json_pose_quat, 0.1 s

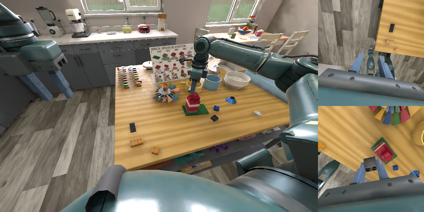R 489 -357 1009, -1 0 -100, 73 -69 -1, 31. L 417 148 1160, 0 1 -100, -16 -99 -1, 41. Base. Head -20 44. Camera 107 -28 1338, 68 -25 -69, -34 -94 0
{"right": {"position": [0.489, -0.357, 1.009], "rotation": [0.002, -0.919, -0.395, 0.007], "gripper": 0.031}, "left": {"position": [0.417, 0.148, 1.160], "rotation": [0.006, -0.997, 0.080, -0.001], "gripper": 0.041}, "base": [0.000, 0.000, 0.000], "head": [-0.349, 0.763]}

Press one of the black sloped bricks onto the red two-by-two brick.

{"right": {"position": [0.500, -0.367, 1.000], "rotation": [0.002, -0.882, -0.470, 0.007], "gripper": 0.000}}
